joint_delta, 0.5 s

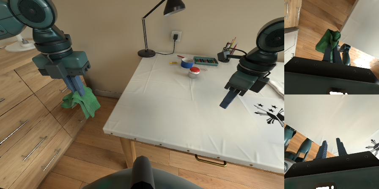R joints 104 68 -87 117 102 -100 11, 384 -290 884, 1 1 -100, 64 -77 -1, 30. L joints 111 52 -87 115 110 -101 65, 385 202 928, 0 -1 -100, 0 -100 1, 8. Torso joints 219. Base. Head 0 41. Camera 114 0 1155, 75 0 -66, 0 -100 0

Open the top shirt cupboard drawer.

R500501500500500501499500 L500499500500500500502496 B395569634
